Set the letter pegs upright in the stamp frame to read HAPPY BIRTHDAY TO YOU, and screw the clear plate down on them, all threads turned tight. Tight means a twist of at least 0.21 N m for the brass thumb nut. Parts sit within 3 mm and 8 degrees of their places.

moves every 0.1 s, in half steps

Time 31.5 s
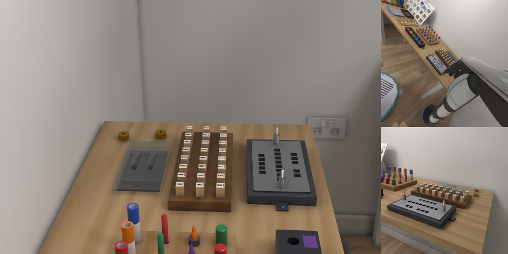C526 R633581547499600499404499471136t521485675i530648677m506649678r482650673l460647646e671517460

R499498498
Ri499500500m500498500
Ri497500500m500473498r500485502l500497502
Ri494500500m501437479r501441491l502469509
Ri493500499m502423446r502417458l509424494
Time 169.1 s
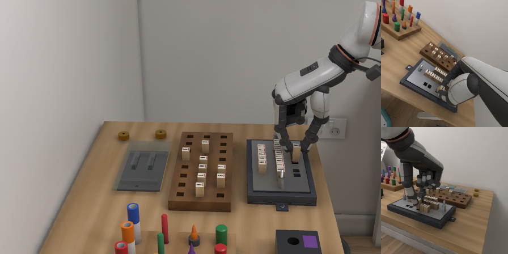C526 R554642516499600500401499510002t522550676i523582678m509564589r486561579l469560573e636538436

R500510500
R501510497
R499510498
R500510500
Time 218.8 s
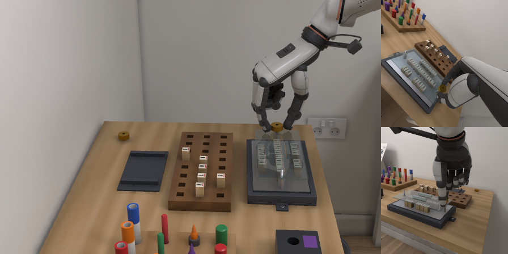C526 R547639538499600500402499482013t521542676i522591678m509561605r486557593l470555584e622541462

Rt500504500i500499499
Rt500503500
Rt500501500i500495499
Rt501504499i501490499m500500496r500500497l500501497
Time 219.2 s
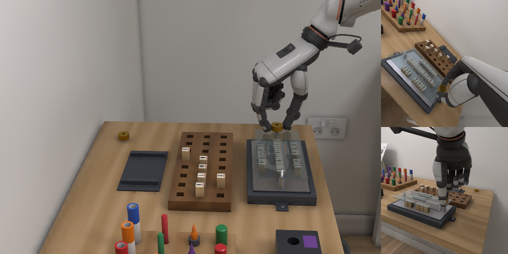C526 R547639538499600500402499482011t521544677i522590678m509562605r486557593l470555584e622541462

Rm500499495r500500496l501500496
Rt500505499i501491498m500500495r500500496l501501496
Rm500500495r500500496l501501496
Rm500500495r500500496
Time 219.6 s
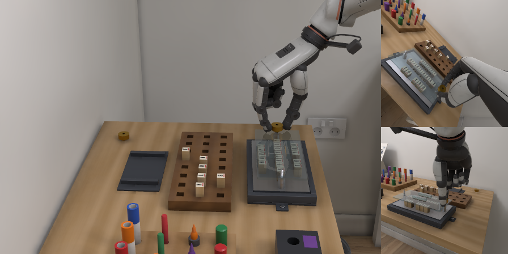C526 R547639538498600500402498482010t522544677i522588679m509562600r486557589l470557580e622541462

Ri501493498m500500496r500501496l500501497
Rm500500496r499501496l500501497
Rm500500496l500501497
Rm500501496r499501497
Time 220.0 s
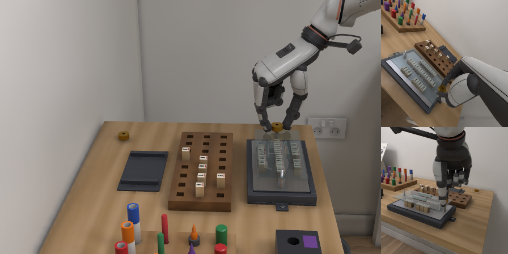C526 R547639538498600500402499482010t522544677i522589679m509562593r486558583l469558575e622541462

hold
hold
Rr500502499l500500499
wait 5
Rt500502499i500498499m500500502r500500502l500500501
Rt500496500i500504500m500500503r500499503l500499502
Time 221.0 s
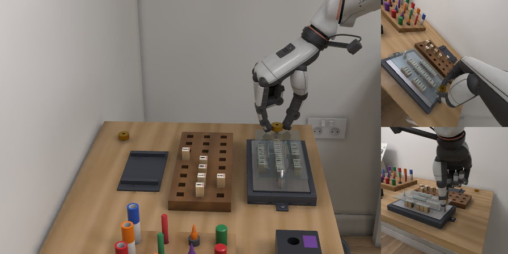C526 R547639538499600500402499482011t522544677i522589679m509563592r486560582l469558574e622541462

Rt498495500i502504500m500500504r500499504l501499503
Rt491497500i508502500m500500504r500499503l501499503
Rt485503500i514497500m500500503r500500503l501500503
Rt483508500i516492500m500500503
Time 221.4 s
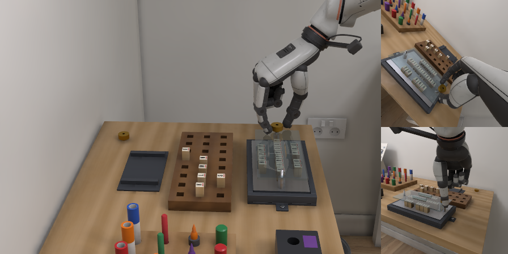C526 R547639538499600500402499482014t509542677i534590679m509563597r486559587l469557578e622541462

Rt488510500i511491500r500500502l500500502
Rt496509500i503492500m500500502
Rt504509500i497492499r500500502
Rt507508499i495492498m500500502l501500501
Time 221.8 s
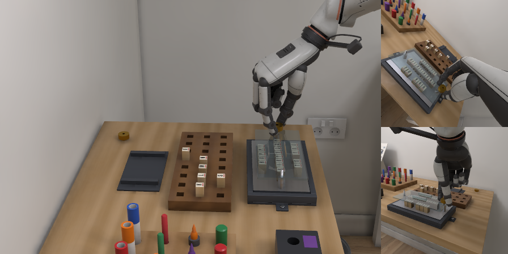C526 R547639538499600500402499482000t503552677i540581679m509563600r486559588l469557580e622541462

Rt507504500i496495499
Rt506502500i496496499
Rt507501500i495497498
Rt509501499i494497498r500499501l500500501
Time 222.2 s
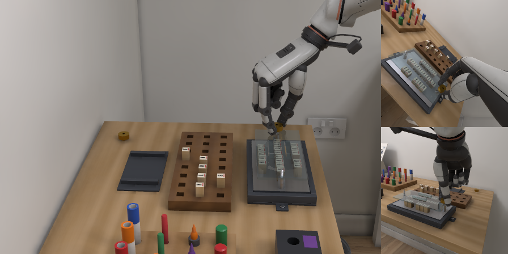C526 R547639538499600500402499482000t506551677i536583679m509563601r486559589l469557580e622541462

Rt510501499i493497498
Rt512502499i493496498m500500501
Rt512504499i493495498
Rt511505498i493494497
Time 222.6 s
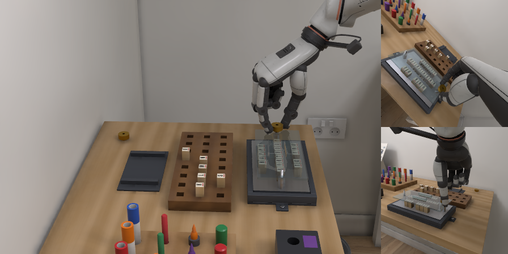C526 R547639538499600500402499482009t516545677i527588679m509563602r486558590l469557581e622541462

Rt509506498i495493498
Rt505498500i497501500
Rt502495500i499504500
hold
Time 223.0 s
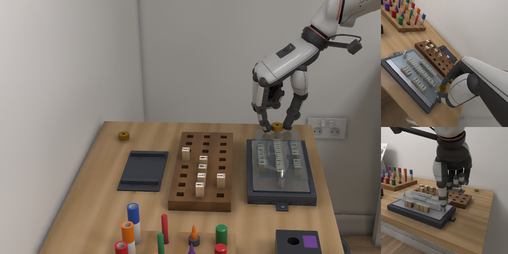C526 R547639538498600500402499482014t521542677i522591679m509563602r486558590l469557581e622541462

Rt495497500i505502500
Rt487502500i512499500
Rt482507500i516494500
Rt485509500i514492500
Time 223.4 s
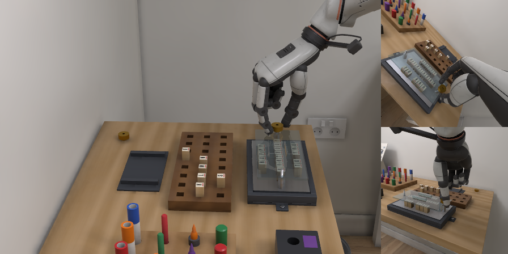C526 R547639538499600500402499482011t505544677i537589679m509563602r486558590l469557581e622541462

Rt493509499i506492499
Rt502509499i499492498
Rt506509499i495491498
Rt508505500
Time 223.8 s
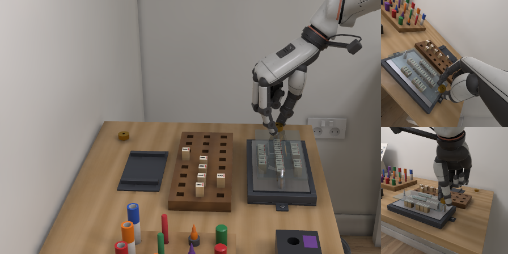C526 R547639538499600500402499482000t504553676i539581678m509563602r486558590l469557581e622541462

Ri496495499
Rt507502500i496496499
Rt508502499i494497498
Rt510501499i493497498
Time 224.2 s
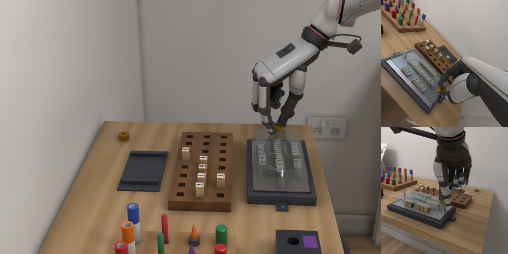C526 R547639538499600500402499482003t507550677i535584679m509563602r486558590l469557581e622541462

Rt512502499i493497498
Rt512503499i492496498
Rt512505499i493495498
Rt510506498i494493498
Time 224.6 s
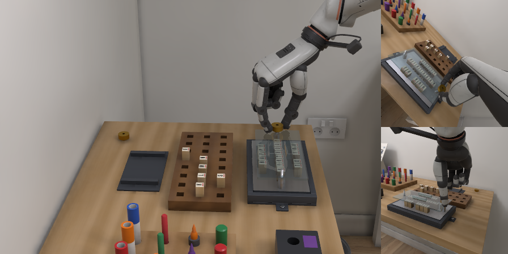C526 R547639538498600500402499482009t518545677i524589679m509563602r486558590l469557581e622541462

Rt505499500i496500500
Rt503496500i499503500
Rt501495500i500504500
Rt498496500i503503500
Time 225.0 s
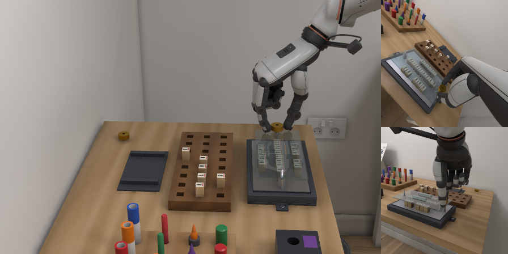C526 R547639538499600500402499482015t521541677i522592679m509563602r486558590l469557581e622541462

Rt490500500i509500500
Rt484505500i515496500
Rt483509500i516492500
Rt490509499i510492499
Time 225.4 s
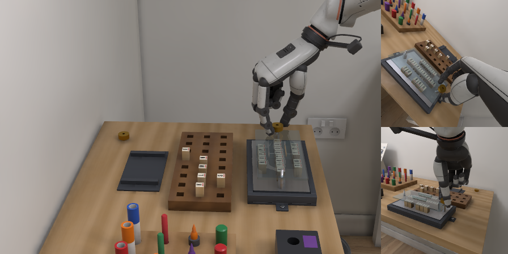C526 R547639538499600500402499482008t503546677i540587679m509563602r486558590l469557581e622541462

Rt499509499i502492499
Rt505509499i496491498
Rt507508500i495492499
Rt506504500i495495499
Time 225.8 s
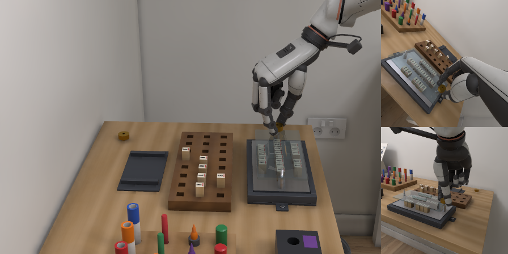C526 R547639538499600500402499482000t504553677i539581679m509563602r486558590l469557581e622541462

Rt507503500
Rt508502499i495497498
Rt510502499i494497498
Rt511502499i492497498
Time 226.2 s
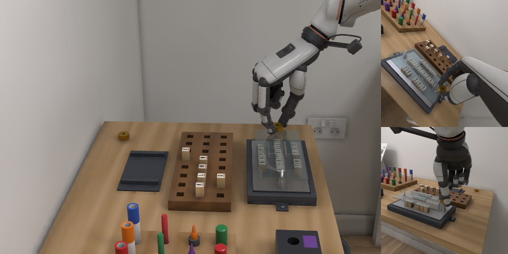C526 R547639538499600500402499482004t509549677i534585679m509563602r486558590l469557581e622541462

Rt512503499i492496498
Rt511504499i492495498
Rt510505498i494494498
Rt508506498i496493498
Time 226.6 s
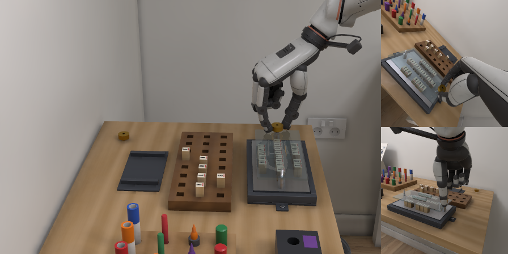C526 R547639538499600500402499482010t519545677i524588679m509563602r486558590l469557581e622541462

Rt503498499i497502499
Rt501495500i499505500
Rt500495500i501505500
Rt494498500i507502500
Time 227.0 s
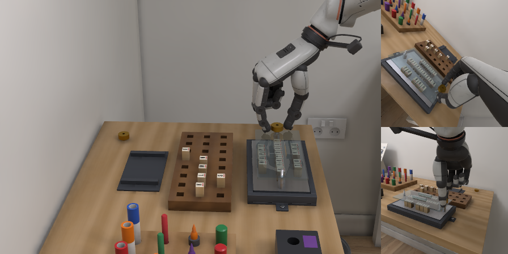C526 R547639538499600500402499482016t521541677i522592679m509563602r486558590l469557581e622541462

Rt486503500i513497500
Rt482508500i516492500
Rt486509500i512491500
Rt495509500i505492499
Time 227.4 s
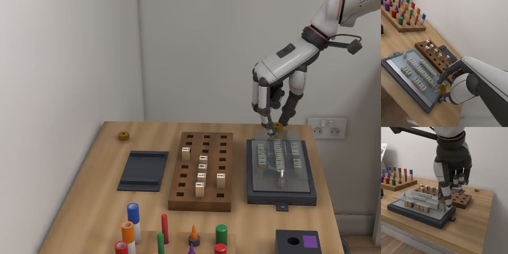C526 R547639538499600500402499482005t501548677i541585679m509563602r486558590l469557581e622541462

Rt503509500i498492499
Rt507509499i495492498
Rt507504500
Rt507502500i496496499
